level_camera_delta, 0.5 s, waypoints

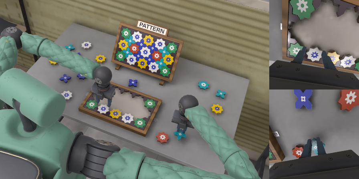R 291 1340 886, 0 100 0, 95 0 -32, 18. L -101 1335 1042, 0 100 0, 92 0 -38, 53. Base. Camera 1384, 3 76 65, 100 -4 0

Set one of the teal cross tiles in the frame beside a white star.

R405476552500504500492 L360482547500496500478 B500500500
